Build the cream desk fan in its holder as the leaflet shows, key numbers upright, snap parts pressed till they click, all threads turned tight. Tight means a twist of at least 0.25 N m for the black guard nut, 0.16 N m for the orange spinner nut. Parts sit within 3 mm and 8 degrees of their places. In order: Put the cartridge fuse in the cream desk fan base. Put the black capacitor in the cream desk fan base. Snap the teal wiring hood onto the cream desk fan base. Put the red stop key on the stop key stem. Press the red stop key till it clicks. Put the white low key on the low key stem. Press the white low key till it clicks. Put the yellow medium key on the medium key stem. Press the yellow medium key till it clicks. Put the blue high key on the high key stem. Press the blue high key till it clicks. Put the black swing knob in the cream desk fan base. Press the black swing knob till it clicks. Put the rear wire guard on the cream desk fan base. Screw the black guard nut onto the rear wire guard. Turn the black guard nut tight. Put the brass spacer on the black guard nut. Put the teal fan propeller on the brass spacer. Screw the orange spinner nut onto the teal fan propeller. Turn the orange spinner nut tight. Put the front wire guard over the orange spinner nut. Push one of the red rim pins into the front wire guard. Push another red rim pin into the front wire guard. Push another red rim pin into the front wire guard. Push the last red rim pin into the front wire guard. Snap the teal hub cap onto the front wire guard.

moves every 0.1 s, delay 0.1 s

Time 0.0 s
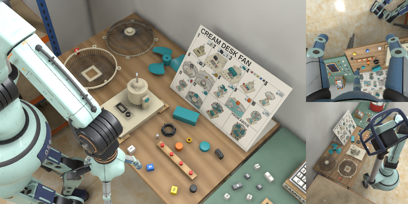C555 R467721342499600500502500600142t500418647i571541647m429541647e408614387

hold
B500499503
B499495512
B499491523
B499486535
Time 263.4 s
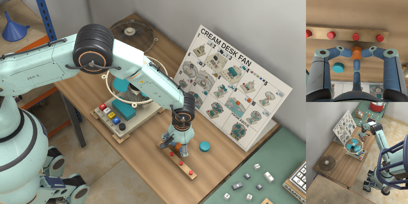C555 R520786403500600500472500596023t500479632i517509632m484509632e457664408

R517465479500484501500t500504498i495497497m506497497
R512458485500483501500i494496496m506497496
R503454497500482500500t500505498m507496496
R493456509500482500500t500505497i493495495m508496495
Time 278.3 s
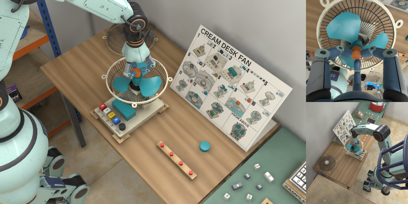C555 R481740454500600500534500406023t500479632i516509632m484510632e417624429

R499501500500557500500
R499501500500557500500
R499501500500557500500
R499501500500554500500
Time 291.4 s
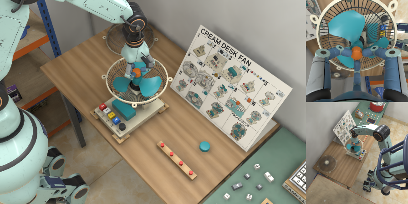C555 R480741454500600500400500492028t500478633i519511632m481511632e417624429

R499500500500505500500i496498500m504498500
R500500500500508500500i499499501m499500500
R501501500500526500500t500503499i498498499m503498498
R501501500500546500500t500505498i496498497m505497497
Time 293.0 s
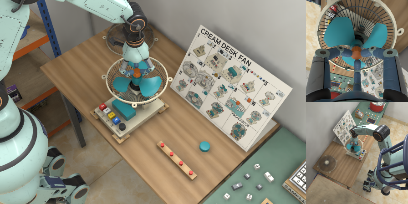C555 R481741455500600500587500549023t500479632i517509632m484511632e417624429

R500501498500557501500
R500501498500558500500
R499501498500558500500
R499501498501557500500
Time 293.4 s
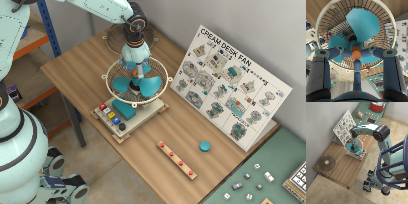C555 R481741454501600500593499464023t500479632i517508632m484510632e417624429

R499501498501557500500
R499501499500557501500
R499501499500557501500
R499501499500557500500
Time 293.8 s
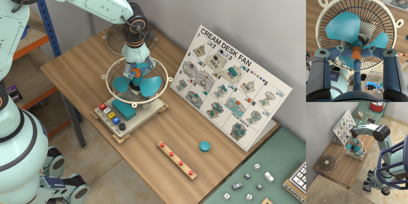C555 R481741454500600500533500406023t500479632i517508632m484510632e417624429

R498501500500557500500
R499501500500558500500
R499501500500558500500
R499501501500554500500
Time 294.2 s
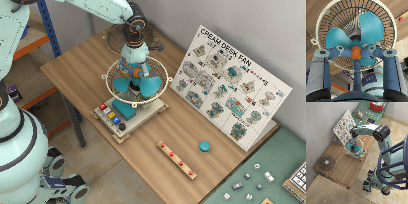C555 R480741454500600500450500413023t500479632i516508632m484510632e417624429

R499501501500534500500
R500501500500512500500
hold
hold
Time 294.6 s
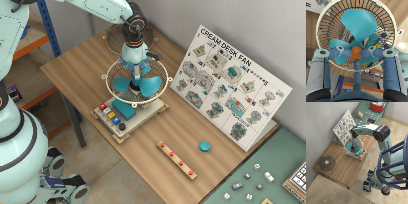C555 R480741454500600500419500441023t500479632i516508632m484510632e417624429

R500501500500497500500t500503499i496498498m504497498
R500501500500495500500t500499500i499500500m501500500
R500501500500495500500t500498500i502501500m498501500
R500501500500495500500t500495500i504502500m496503500
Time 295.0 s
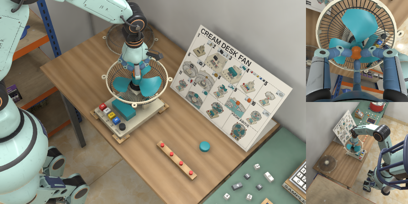C555 R480741454500600500422500438024t500478632i516508632m484510632e417624429

R500501500500495500500i507504500m494504500
R500500500500491500500
R500499500500473500500
R501499500500454500500i501502501m498500501
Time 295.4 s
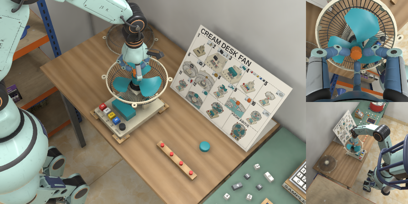C555 R480741454500600500431500428036t500474632i523512632m478513632e417624429

R501500500500445500500
R500501500500445500500
R500500500500444500500
R501500499500444499500
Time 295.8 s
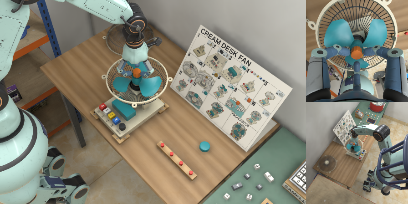C555 R480741454500600500505500400038t500473632i523514633m477513633e417624429

R501500499500443499500
R501500500500443500500
R501500501500443500500
R501500501499444500500
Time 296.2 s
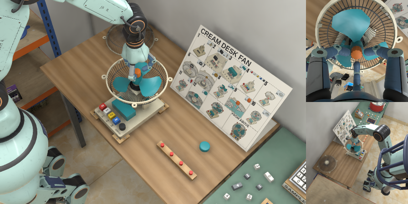C555 R481741454500600500579500438038t500473632i523514633m477513633e417624429

R500500500499443500500
R500500500500445500500
R500500500500443500500
R500500501500444500500
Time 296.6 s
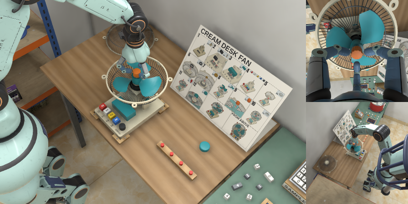C555 R481741454500600500598500520038t500473632i523514633m477513633e418624429

R500500501500445500500
R500500501500444499500
R499500500500444499500
R499500500499444500500
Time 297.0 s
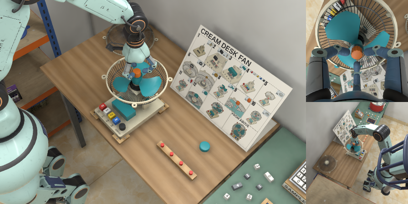C555 R481741454500600501550499587038t500473632i523514633m477513633e418624429

R500500500499443500500
R500501501500444500500
R499500500500443500500
R499500500500444499500
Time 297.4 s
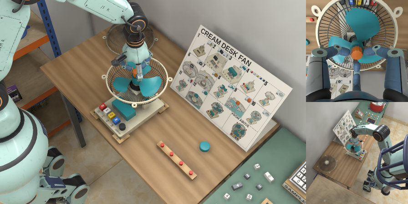C555 R481741455499600500467500594038t500473632i523514633m477513633e418624429

R499500500500444499500
R499500500499447500500
R500500500499467500500
R500500500500488500500
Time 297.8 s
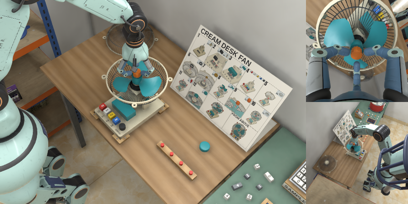C555 R480741454500600500410500544038t500473632i523514633m477513633e417624429

hold
hold
R500500500500503500500t500506501i496497500m505498500
R500500500500504500500
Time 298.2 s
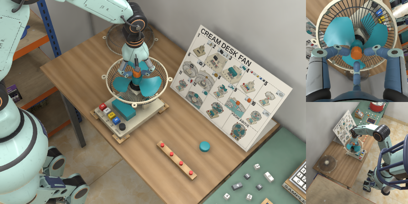C555 R480741454500600500408500540037t500474632i523513633m477513633e417624429

R500500500500505500500i495497500m505498500
R500500500500505500500t500503500i495497500m505497500
R500500500500504500500t500498500i495497500m505497500
R500500500500508500500i495497500m502498500
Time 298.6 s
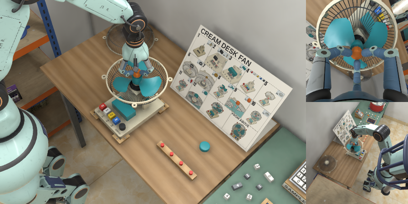C555 R480741454500600500411500546025t500479633i517510633m483510633e417624429

R500501500500526500500t500501498i497499498m503498498
R501501500500544500500t500504498i495498496m505497496
R502501500500552500500t500504498
R502501500501554500500
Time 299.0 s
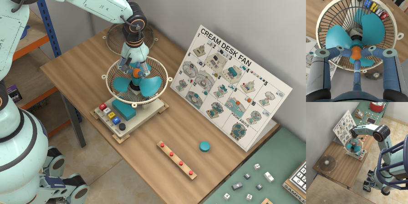C555 R480741455500600500442500581024t500479632i517508633m483511633e417624429

R501501500501554500500
R501501500500555501500
R501501499500554501500i494498497m505495496
R501501499500554500500
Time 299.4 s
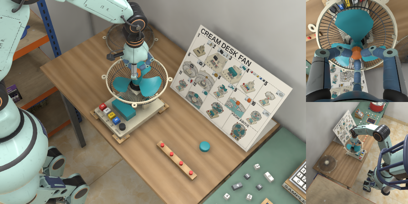C555 R480741455500600500520500598024t500479632i517508632m484511633e418624429

R501501499500555500500t500504498i492497496m506494495
R501501499501552500500i492497495m507493495
R501501498501536500500
R501501498500522500500t500506497i490496494m509493493
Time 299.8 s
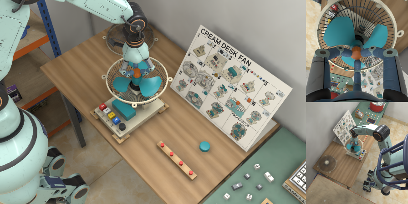C555 R481741455500600500583500556024t500479632i517508632m484511633e418624429

R501501499500515500500
R500501499500513500500
R500501498500513500500
R500501498500514500500
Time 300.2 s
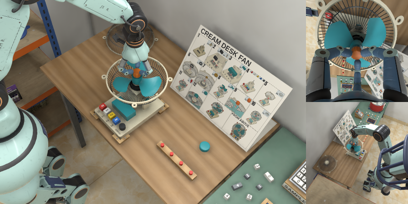C555 R481741455500600500594500535024t500479632i517508632m484511633e418624429

R500501498500513500500
R500501498500513500500
R500501498500514500500
R500501498500513500500
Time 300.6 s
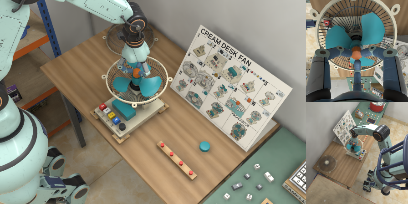C555 R481741455500600500599500515024t500479632i517508632m484511633e417624429

R500501498500513500500
R500501498500513500500
R500501498500514500500
R500500498500514500500i489497494m508492494
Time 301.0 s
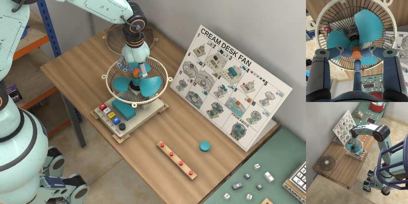C555 R481741454501600500600499494024t500479632i517508632m484511633e417624429

R500500498500513500500
R500501498500514500500
R500501498500514500500
R500501498500513500500
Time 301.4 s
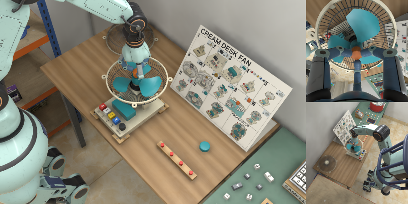C555 R481741454501600500596499473024t500479632i517508632m484511633e417624429

R500501498500513500500
R500501498500513500500
R500500500500498500500
hold
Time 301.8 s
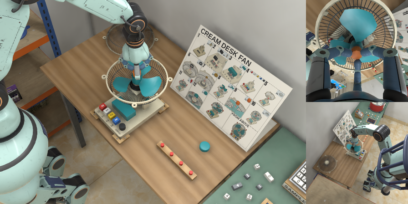C555 R481741454501600500590499457024t500479632i518507633m484511633e417624429

hold
hold
hold
R500500499500503500500t500508496i487496493m511491492
R500500499500507500500t500514492i481493487m518488486
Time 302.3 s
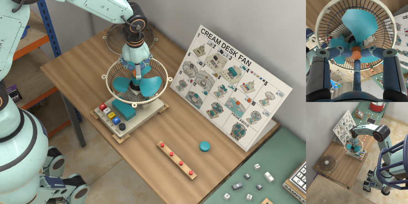C555 R481741454501600500593499462024t500479632i517508633m483510633e417624429

R500500500500509500500t500517489i477491482m521486481
R500500500500509500500i476491481m521485481
R500500500500509500500
R500500500500509500500
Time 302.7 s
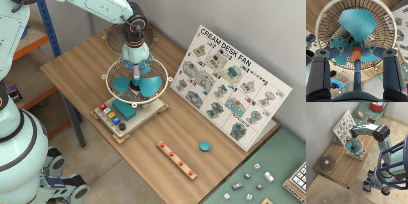C555 R481741454500600500587499451024t500479632i518508633m484511633e417624429

R500500500500507500500
R501500500500504500500
R501500500500503500500
R500500500500504500500
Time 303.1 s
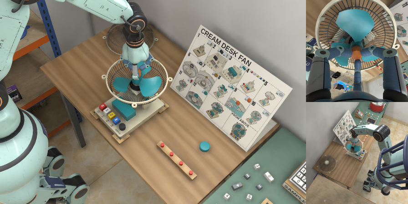C555 R481741454500600500583500445024t500479632i518508633m484511633e417624429

R500500500500504500500
R501500500500504500500
R501500501500504500500
R500500501500504500500i474492481m519483482
